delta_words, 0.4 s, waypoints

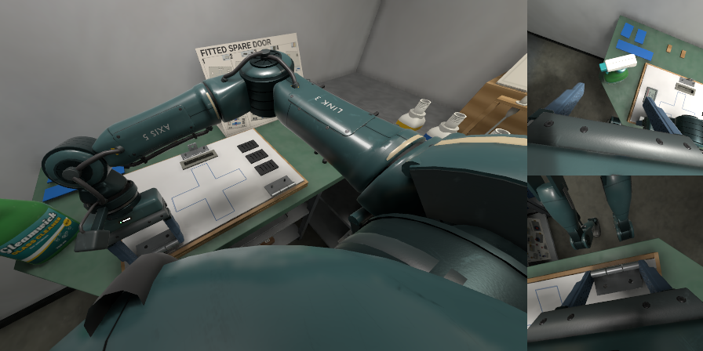R -221 375 123, 17 95 -26, -84 1 -54, 80. L -448 110 81, -30 88 36, 78 1 63, 105. Base. Head -31 49. Camera 419, 0 76 65, 100 0 0

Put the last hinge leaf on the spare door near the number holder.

R right 1 down 1 tipnear 4 tipright 3 close 14 L right 0 B500500500
